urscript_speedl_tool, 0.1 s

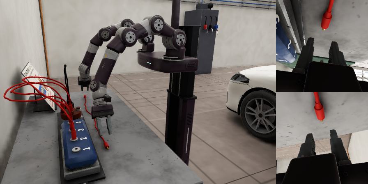R -407 436 1500, -18 81 56, -96 -1 -29, 31. L -139 436 804, 21 82 -54, 93 1 38, 32. Base. Camera 510, 0 29 96, 100 -2 0

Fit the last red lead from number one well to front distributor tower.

speedl(in_tool([0.017, 0.004, 0.024, 0.00, 0.00, 0.00]), a=5) # right
rq_move(170) # right
speedl(in_tool([0.017, 0.002, 0.024, 0.00, 0.00, 0.00]), a=5) # left
rq_move(169) # left
set_base([0.000, 0.000, 0.00])
